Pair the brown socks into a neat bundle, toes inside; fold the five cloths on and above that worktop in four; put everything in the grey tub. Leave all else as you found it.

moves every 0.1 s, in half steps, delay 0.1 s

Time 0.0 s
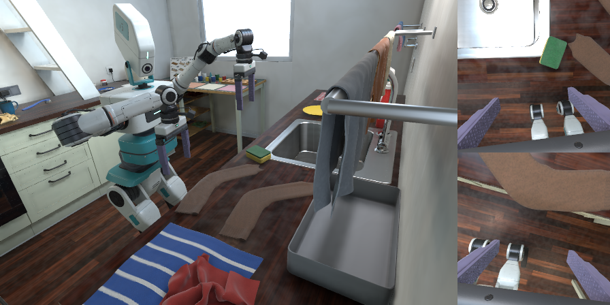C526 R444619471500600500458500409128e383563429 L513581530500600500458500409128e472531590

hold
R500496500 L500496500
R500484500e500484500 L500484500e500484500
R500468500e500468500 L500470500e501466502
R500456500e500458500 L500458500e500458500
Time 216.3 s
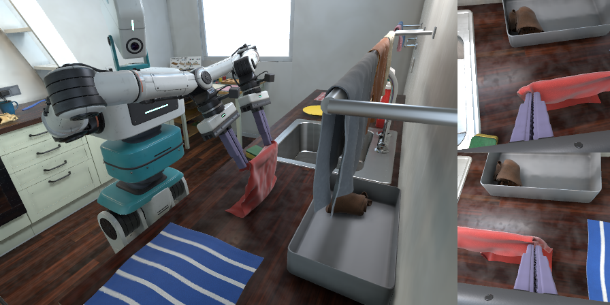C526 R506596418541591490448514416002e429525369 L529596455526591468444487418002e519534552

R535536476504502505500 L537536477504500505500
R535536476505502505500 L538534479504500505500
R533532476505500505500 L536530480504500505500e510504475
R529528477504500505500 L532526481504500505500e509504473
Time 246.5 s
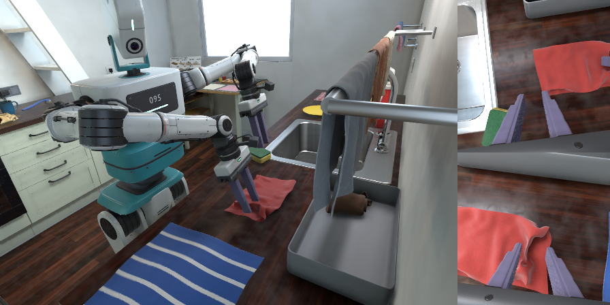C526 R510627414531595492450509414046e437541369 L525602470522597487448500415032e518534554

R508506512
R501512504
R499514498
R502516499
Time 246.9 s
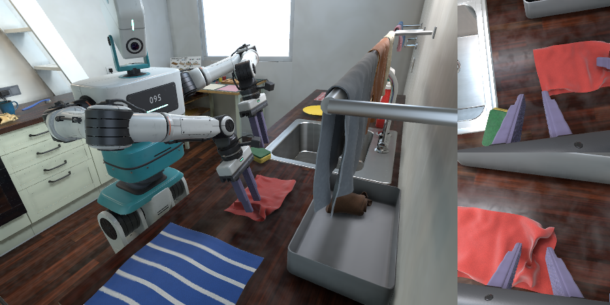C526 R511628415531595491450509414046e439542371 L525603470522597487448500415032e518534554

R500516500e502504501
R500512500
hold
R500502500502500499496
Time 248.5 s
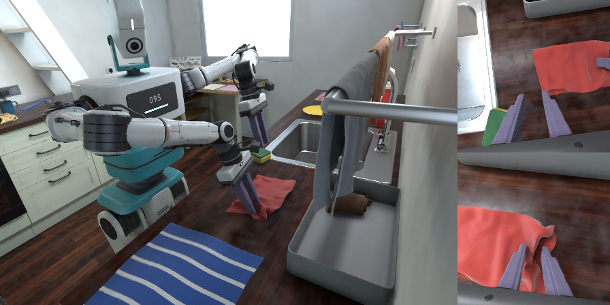C526 R512631416533594496452513413025e438544369 L525602470522597487448500415032e518534554

R501504504502500499496
R501502504500500500497
R501504502500500500500
R502504501500500500491
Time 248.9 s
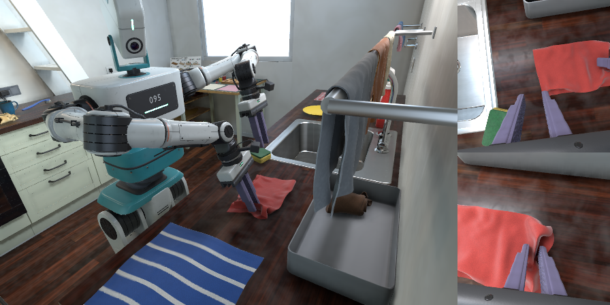C526 R512631417534594496452514413019e438544369 L525602470522597487448500415032e518534554

R503504503500500500491
R503504503500500500491
R503502503502500499495
R503502503502500499495
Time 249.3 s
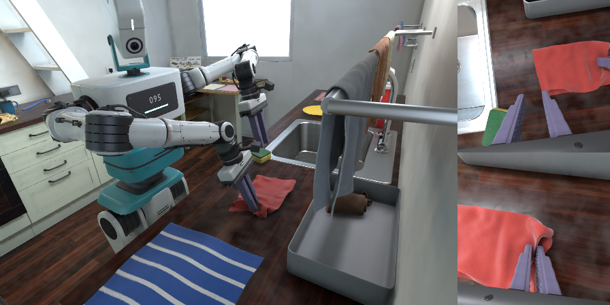C526 R513631417534594496452514413009e439545370 L525602470522597487448500415032e518534554

R501504502500500500495
hold
hold
R501496502
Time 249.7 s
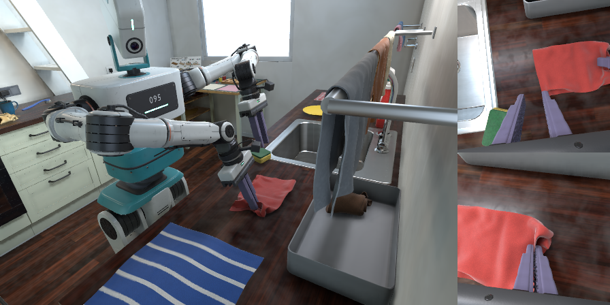C526 R513631418534594496452514413003e439545370 L525602470522597487448500415032e518534554

R503486503498502499500
R505474505497502497500
R506464507495500495500
R506460507495500495500
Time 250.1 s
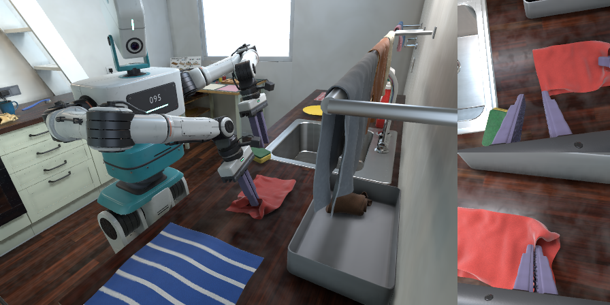C526 R514628419535593494452513413003e439543371 L525603470522597487448500415032e518534554

R506462507495500495500
R505470505
R503480503498502499500
R502488501
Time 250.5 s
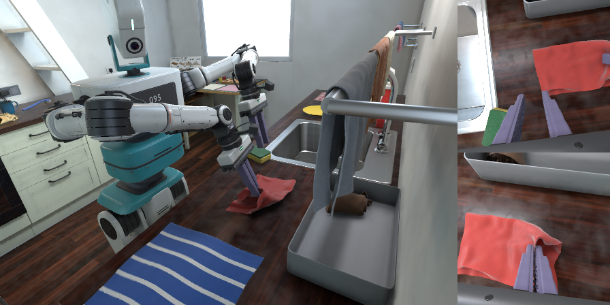C526 R515620420538592491452512413003e440538372 L525602470522597487448500415032e518534554

R500496500
hold
hold
R498506499499500502500
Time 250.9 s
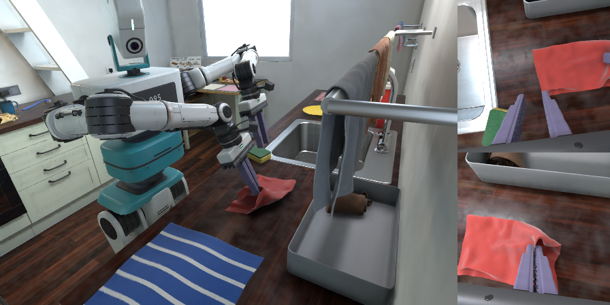C526 R515619420538592491452511413003e440538373 L525602470522597487448500415032e518534554

R493512498499500504500
R491520496500502506500
R490524494498502509500
R493526496497502511500
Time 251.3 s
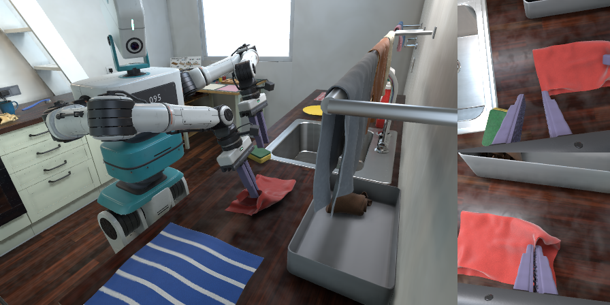C526 R513622419535593490450509414003e440539373 L525602470522597487448500415032e518534554

R496528499498502509500
R499528504499502504500
R504524507
R504518507
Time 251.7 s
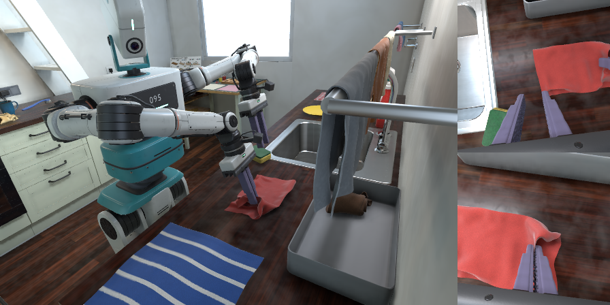C526 R513628419529595488449505414003e443541375 L525602470522597487448500415032e518534554

R504512505500500500512
R503506503
hold
hold
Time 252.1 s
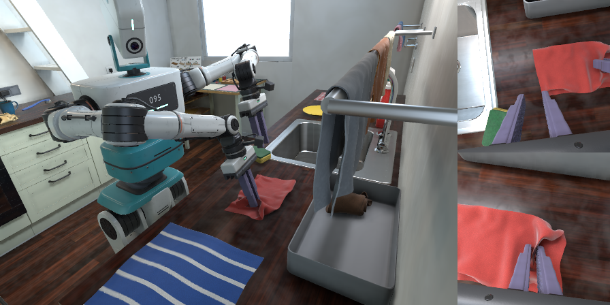C526 R513631420529595488449505414015e444543377 L525602470522597487448500415032e518534554

R500498500500500500517
R499498498
R499496496500500500518e498490501
R498494494
